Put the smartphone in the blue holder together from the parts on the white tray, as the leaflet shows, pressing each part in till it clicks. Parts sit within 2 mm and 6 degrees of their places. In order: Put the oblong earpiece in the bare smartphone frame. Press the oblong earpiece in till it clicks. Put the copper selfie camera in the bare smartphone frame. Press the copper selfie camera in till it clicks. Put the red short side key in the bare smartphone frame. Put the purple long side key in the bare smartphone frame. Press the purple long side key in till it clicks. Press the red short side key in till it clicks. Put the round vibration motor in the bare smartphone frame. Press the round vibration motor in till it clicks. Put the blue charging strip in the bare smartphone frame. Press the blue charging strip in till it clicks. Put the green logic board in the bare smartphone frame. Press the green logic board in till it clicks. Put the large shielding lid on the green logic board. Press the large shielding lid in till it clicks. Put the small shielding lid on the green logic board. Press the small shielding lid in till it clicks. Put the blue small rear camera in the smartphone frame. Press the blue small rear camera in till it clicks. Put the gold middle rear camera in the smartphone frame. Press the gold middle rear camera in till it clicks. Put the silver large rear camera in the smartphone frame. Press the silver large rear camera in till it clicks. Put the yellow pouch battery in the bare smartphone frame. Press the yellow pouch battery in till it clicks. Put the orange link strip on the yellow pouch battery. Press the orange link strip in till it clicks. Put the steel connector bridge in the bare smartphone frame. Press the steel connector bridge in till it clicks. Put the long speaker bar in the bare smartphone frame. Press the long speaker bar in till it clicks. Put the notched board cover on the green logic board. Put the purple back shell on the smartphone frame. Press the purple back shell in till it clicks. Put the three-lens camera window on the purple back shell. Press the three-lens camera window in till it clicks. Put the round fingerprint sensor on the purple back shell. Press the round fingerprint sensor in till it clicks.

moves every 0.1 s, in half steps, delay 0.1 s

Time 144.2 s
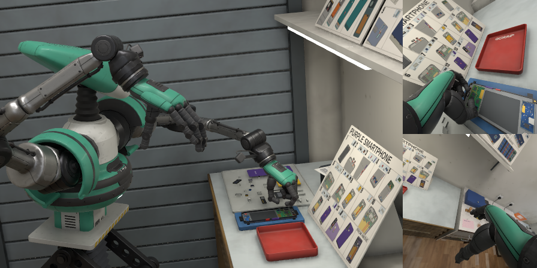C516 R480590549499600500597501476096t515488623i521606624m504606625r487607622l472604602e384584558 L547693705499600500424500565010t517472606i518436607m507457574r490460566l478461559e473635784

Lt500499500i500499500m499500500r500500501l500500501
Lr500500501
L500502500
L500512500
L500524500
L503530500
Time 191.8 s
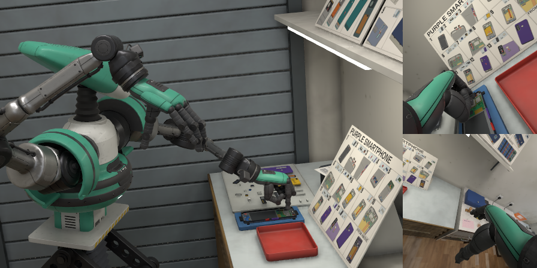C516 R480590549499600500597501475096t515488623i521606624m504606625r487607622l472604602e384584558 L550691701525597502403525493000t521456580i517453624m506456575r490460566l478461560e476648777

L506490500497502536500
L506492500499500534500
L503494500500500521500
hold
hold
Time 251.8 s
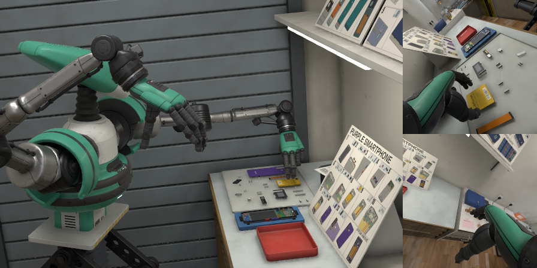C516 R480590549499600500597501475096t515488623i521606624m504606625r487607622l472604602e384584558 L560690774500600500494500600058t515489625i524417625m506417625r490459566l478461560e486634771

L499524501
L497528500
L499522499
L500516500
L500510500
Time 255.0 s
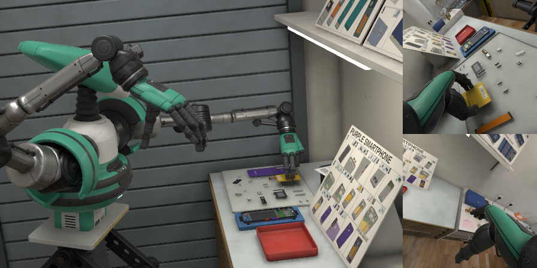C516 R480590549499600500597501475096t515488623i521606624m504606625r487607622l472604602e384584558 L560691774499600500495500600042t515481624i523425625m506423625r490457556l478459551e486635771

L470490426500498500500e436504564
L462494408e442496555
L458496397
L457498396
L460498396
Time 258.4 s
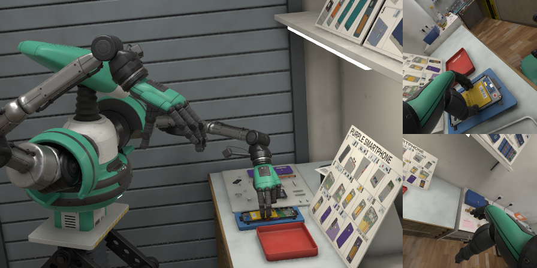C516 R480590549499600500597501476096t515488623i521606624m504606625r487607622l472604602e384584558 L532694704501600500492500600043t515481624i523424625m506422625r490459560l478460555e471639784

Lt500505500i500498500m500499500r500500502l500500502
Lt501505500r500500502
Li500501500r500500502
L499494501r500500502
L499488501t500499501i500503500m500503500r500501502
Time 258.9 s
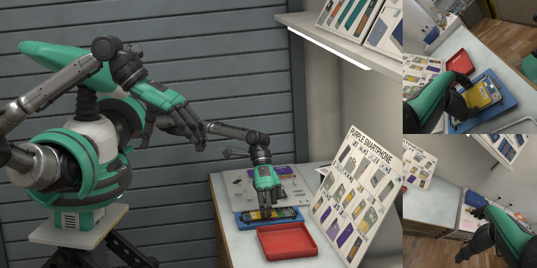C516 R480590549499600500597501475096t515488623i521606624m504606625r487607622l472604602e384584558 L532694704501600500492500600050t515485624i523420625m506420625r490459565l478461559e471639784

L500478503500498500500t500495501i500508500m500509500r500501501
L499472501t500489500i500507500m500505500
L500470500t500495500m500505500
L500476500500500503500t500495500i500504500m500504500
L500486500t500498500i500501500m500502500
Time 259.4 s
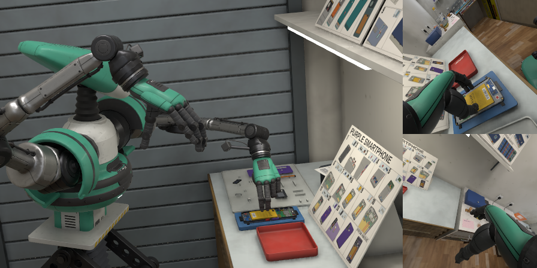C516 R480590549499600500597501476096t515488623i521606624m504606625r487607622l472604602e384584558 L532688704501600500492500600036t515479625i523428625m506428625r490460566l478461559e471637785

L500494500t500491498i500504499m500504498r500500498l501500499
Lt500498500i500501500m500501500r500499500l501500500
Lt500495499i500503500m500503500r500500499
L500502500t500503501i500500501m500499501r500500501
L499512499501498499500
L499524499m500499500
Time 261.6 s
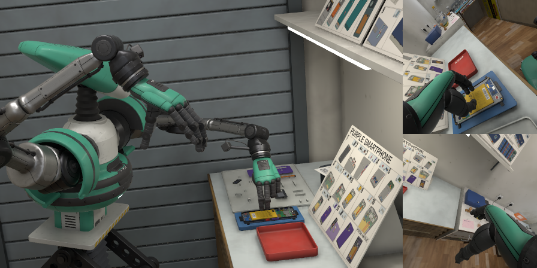C516 R480590549499600500597501475096t515488623i521606624m504606625r487607622l472604602e384584558 L532688705500600500491500600016t516466622i523434624m506436624r490460564l479460557e471637785

L500478500
hold
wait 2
L499500499
Lt500504501i500495501m500503498
Lt500515502i498483502m499516486
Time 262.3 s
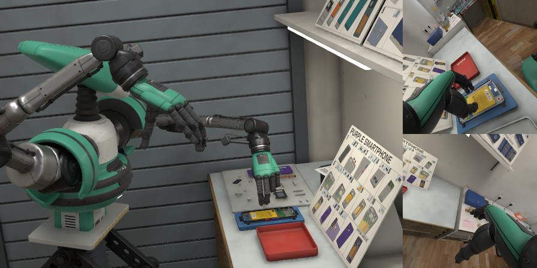C516 R480590549499600500597501476096t515488623i521606624m504606625r487607622l472604602e384584558 L532684704500600500491500600030t515476625i523430626m506431625r490460566l479461560e471636785

Lt500527501i496475501m499524469
Lt500529498i493473497m500520461
Lt501521496m501507470
Li496490497m501500483
Lm500500492
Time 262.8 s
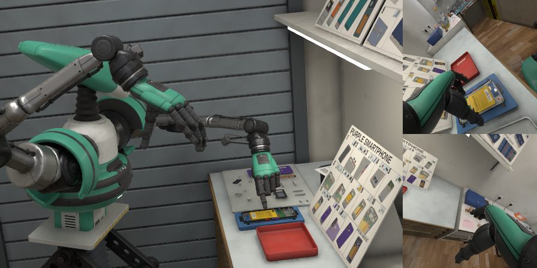C516 R480590549499600500597501476096t515488623i521606624m504606625r487607622l472604602e384584558 L532684704500600500491500600067t515509624i516397625m506456581r490460566l479461560e471636785

Lm500501495
hold
L501500501500498500500t500492502i500503501m500500499
L502500507500492500500t500487502i500508502
L502500515500484500500t500485499i500511501
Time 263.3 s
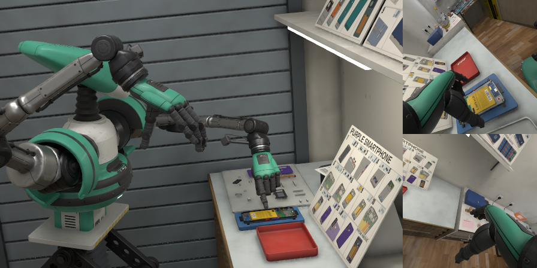C516 R480590549499600500597501475096t515488623i521606624m504606625r487607622l472604602e384584558 L532685705500600500490500599066t516508624i515396624m506456574r490460566l479461560e471636785

L501498523500472500500t500489495i500513499
L503498527500464500500t499491489i499511493
L503500532500462500500t500489484i500512485
L505500537499460499500t501490487i501511484
L506500541499460499500t501488493i501510490
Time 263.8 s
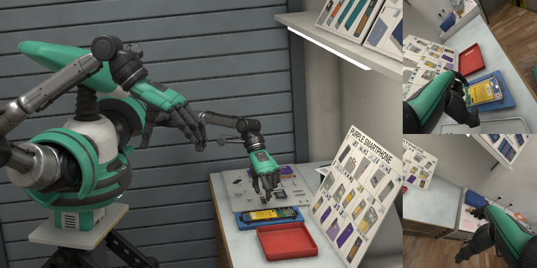C516 R480590549499600500597501476096t515488623i521606624m504606625r487607622l472604602e384584558 L533684711500600500463500593034t516487611i515419614m506456574r490460566l479461560e465632790

L505500542500460500500t501490498i501510497
L506500544500462500500t501489499i501511499
L506500544500460500500i502511500
L506500544500460500500t501495500i501505500
L505498542500460500500t500497500i500503500
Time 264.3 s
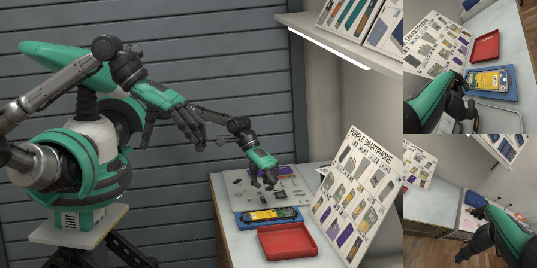C516 R480590549499600500597501475096t515488623i521606624m504606625r487607622l472604602e384584558 L534685722500600500433500574011t517472606i518435608m506456574r490460566l479461560e457624794

L505500542500462500500t499505499i500502499
L505500542500462500500t500502498i501505498m500500498r500500498l500500499
L506500544500460500500t500499500i500501500m501500500r499500500l500501500
L506500544500460500500m500500501r500500501
L508500542500460500500t500500501i500499501m500500501r500500501
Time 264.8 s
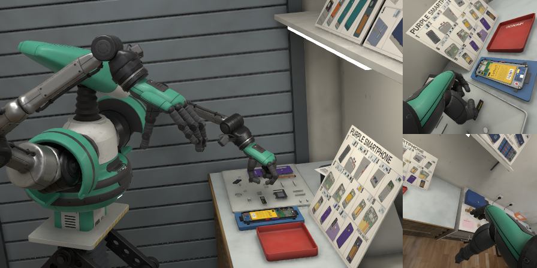C516 R480590549499600500597501475096t515488623i521606624m504606625r487607622l472604602e384584558 L536685733500600500412500547009t517471606i518438607m507456573r490460565l479461559e451618797

L506500544500460500500t500498499i500503499m500500499r500500499l500500499
L506500544500460500500t500499500i500499500m499500500r500499500l500499500
L505500542500460500500m500500501
L505500542500460500500i500498501m500500501r500500501
L506500544500460500500e492504503
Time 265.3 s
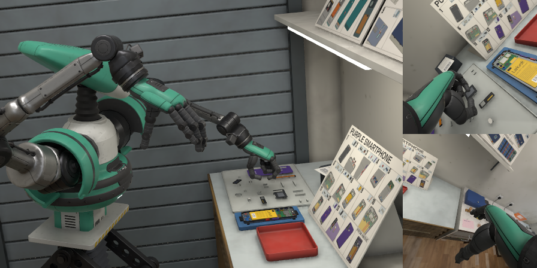C516 R480590549499600500597501475096t515488623i521606624m504606625r487607622l472604602e384584558 L537685744500600500401500513008t517469606i518437608m506457574r490459566l478461560e447615797

L506502544501460501500e500506500
L508500542500462500500e500504500
L505502542499462501500
L506500544500460500500
L506500544501460501500
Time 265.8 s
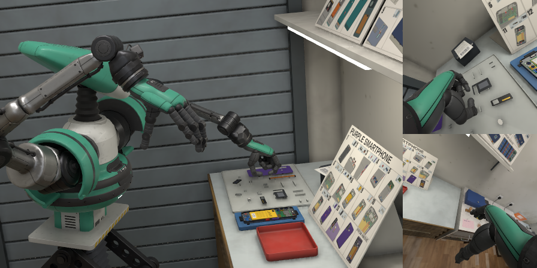C516 R480590549499600500597501475096t515488623i521606624m504606625r487607622l472604602e384584558 L539685755500600499402500479008t517469606i518437608m506457574r490460566l478460560e446615798

L506502544501460501500
L506502544500460500500
L506502544500460500500
L508504542500460500500
L508504542500460500500
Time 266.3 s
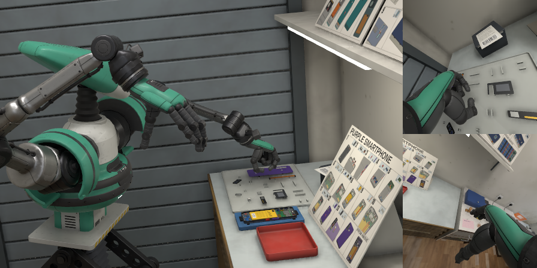C516 R480590549499600500597501475096t515488623i521606624m504606625r487607622l472604602e384584558 L541685766500600499416500446008t517469606i518437608m506457574r490460566l478460560e448616797

L505504542500462500500
L505504542501462501500
L506506544501460501500
L506508544500460500500
L505508542500460500500
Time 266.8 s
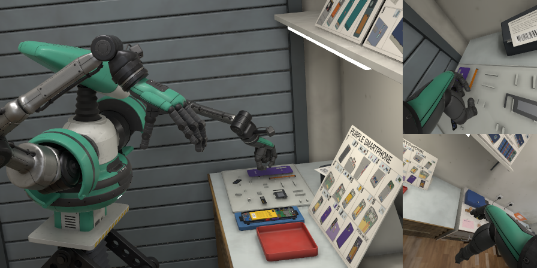C516 R480590549499600500597501475096t515488623i521606624m504606625r487607622l472604602e384584558 L542687777500600500440500420008t517469606i518437608m506457574r490460566l478460560e452620796

L506510541500460500500
L506512538500460500500
L504516534501460501500
L504518528501460501500
L504518522500462500500
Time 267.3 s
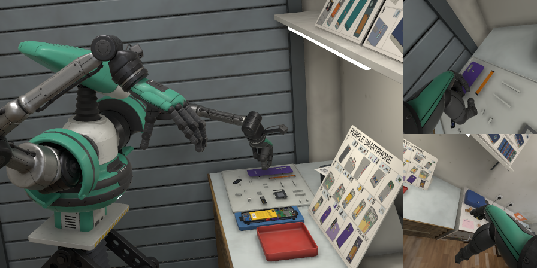C516 R480590549499600500597501475096t515488623i521606624m504606625r487607622l472604602e384584558 L543690787500600500471499404008t517469606i518437608m506457574r490460566l478460560e457625794

L502518515500462500500
L502518510500462500500
L502516504501468499500
L500514503501476499500
L499508501501486501500
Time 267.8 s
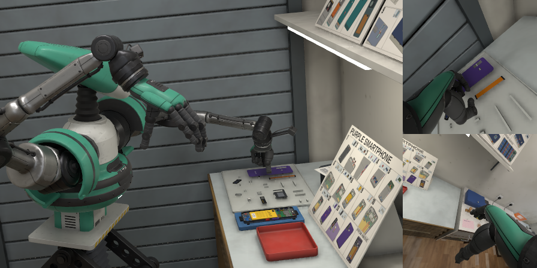C516 R480590549499600500597501475096t515488623i521606624m504606625r487607622l472604602e384584558 L544695790501600500502500400008t517469606i518437608m506457574r490460566l478460560e463631791

hold
L500498500500500500500
hold
hold
L499514499
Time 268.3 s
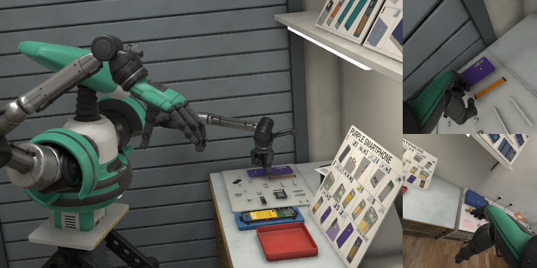C516 R480590549499600500597501475096t515488623i521606624m504606625r487607622l472604602e384584558 L544695790500600500506500400008t517469606i518437608m506457574r490460566l478460560e465633790

L497526500
L497530500
L500522500
L500516500
L500510500
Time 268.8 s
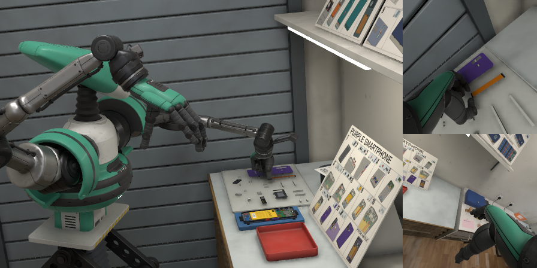C516 R480590549499600500597501475096t515488623i521606624m504606625r487607622l472604602e384584558 L544701790500600500506500400008t517469606i518437608m506457574r490460566l478460560e465634789

L499506501
hold
hold
hold
Lt500495500i500505500
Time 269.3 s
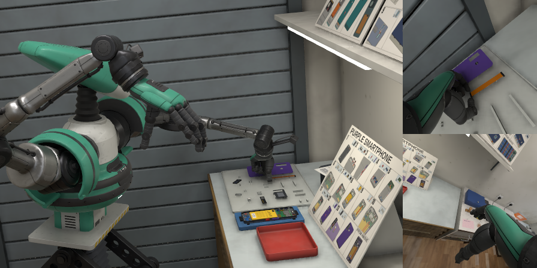C516 R480590549499600500597501475096t515488623i521606624m504606625r487607622l472604602e384584558 L544702790500600500506500400008t517469606i518437608m506457574r490460566l478460560e465634789

hold
Li500505500
Li501505500
Lt500503499i500501499
Lt501500499i501503498m500500498r500500498l501500499
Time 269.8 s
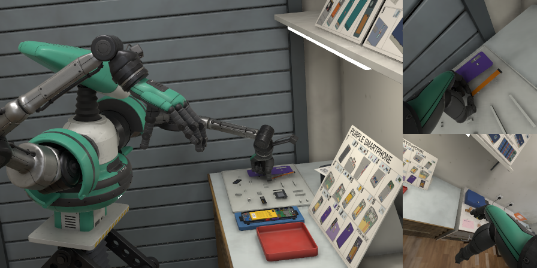C516 R480590549499600500597501476096t515488623i521606624m504606625r487607622l472604602e384584558 L543702790500600500506500400000t517465607i519443609m506457574r490460566l478460560e465634789

Lt501497498i501504497m500500497r500500497l501500497
Lm500500497r500500497
L500498500i500503499m500500497r500500497l500500497
L500494500i500504499m500500497r500500497
L500490500m500500497r500500497l500500498
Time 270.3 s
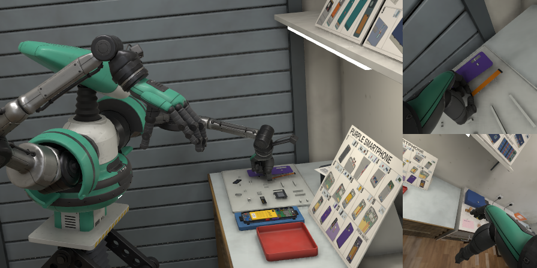C516 R480590549499600500597501476096t515488623i521606624m504606625r487607622l472604602e384584558 L543702790500600500506500400000t518466606i519444608m506456570r490460562l479460556e465634789

L500486500t500496499m500500497r500500497l500499498
L500482500
L500478500m500500497r500499498l500499498
L499480499
hold
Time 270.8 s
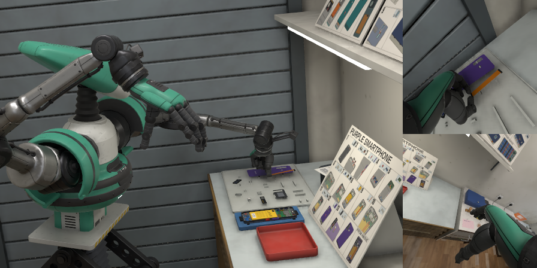C516 R480590549499600500597501475096t515488623i521606624m504606625r487607622l472604602e384584558 L544698790500600500506500400000t518466607i519444608m507456566r490460559l478459553e465633790

Lm500499499r500499499
L500500500
hold
L500496500499504501500
L500490497500512500500
L501482493500522500500
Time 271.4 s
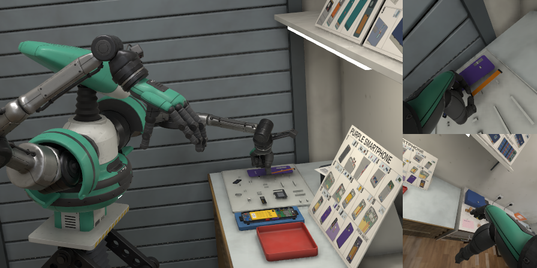C516 R480590549499600500597501476096t515488623i521606624m504606625r487607622l472604602e384584558 L543697790500600500504500400001t518466607i519444608m507455564r490458558l478459552e464633790

L499480486500532500500
L500480479500538500500
L499482472500540500500
L500486465500540500500
L499488459500540500500
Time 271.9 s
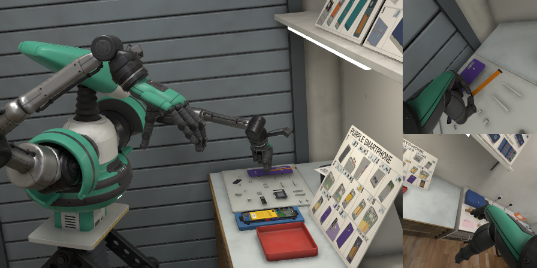C516 R480590549499600500597501476096t515488623i521606624m504606625r487607622l472604602e384584558 L544692785500600500474500403001t518466607i519444608m507455564r490458558l478459552e460628793

L501490457500540500500
L501492457500540500500
L501494457500540500500
L501494457500540500500
L501494457500540500500
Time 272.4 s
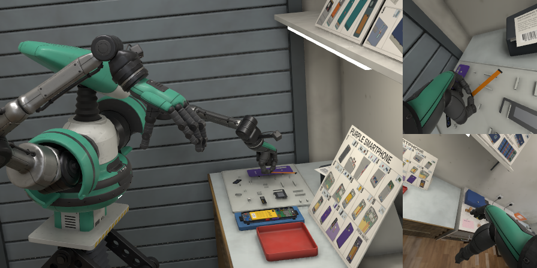C516 R480590549499600500597501475096t515488623i521606624m504606625r487607622l472604602e384584558 L544690774499600500442500418001t518466607i519444608m507455564r490458558l478459552e456625795

L499496456499540499500
L499498456499538499500
L501498457500538500500
L501498457500540500500
L501496457499540499500
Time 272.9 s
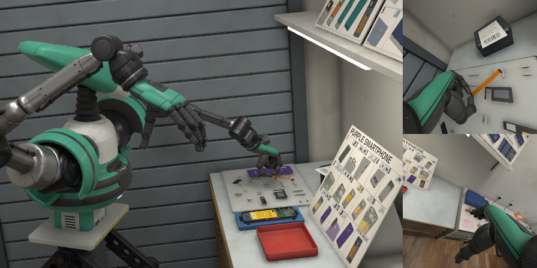C516 R480590549499600500597501475096t515488623i521606624m504606625r487607622l472604602e384584558 L544689763500600501418500443001t518466607i519444608m507455564r490458558l478459552e454622796

L501498457499540499500
L499498456500540500500
L499498456500540500500
L501498457499540499500
L501498457499540499500
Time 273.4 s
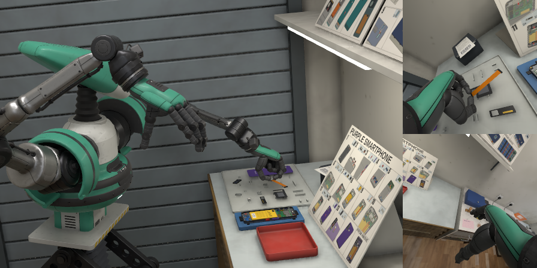C516 R480590549499600500597501475096t515488623i521606624m504606625r487607622l472604602e384584558 L544689752500600500403500475001t518466607i519444608m507455564r490458558l478459552e453621796

L501498457500540500500
L501498455500540500500
L501498457500540500500
L501500457499540499500
L501500457499540499500
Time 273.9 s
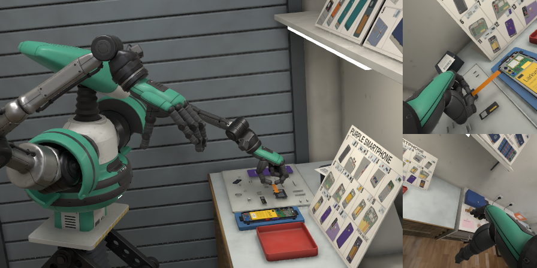C516 R480590549499600500597501475096t515488623i521606624m504606625r487607622l472604602e384584558 L544689741500600501401500511001t518466607i519444608m507455564r490458558l478459552e454622795

L501500457500540500500
L501500457500540500500
L501500455500540500500
L501500457500538500500
L501500457500538500500e519514491
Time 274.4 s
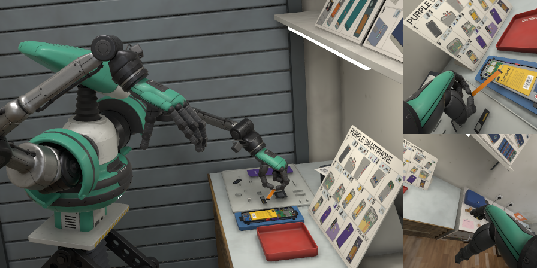C516 R480590549499600500597501475096t515488623i521606624m504606625r487607622l472604602e384584558 L545689730500600500411500545001t518466607i519444608m507455564r490458558l478459552e458626794

L501502457499540499500t499497498i501505497r499499500e526510486
L501500457499540499500e523516486
L501502457500540500500e526524483
L501502457500540500500e529524480
L501504457500540500500
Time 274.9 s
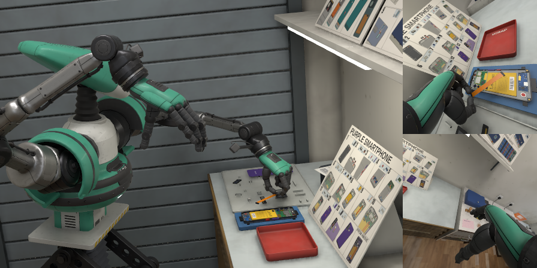C516 R480590549499600500597501475096t515488623i521606624m504606625r487607622l472604602e384584558 L545690719500600500431500573001t517466607i519444608m507455564r490458558l478459552e464631790

L501504457500540500500
L501504457500540500500
L502504459500540500500
L500506462500540500500
L501508466500540500500
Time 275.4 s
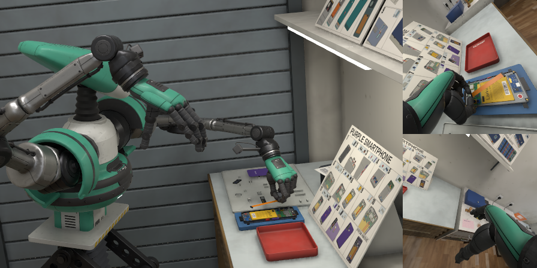C516 R480590549499600500597501475096t515488623i521606624m504606625r487607622l472604602e384584558 L545691708500600500461500592001t517466607i519444608m507455564r490458558l478459552e472637784

L500510470500540500500
L500512476500540500500
L501512482500538500500
L501512487500534500500
L501512493500528500500
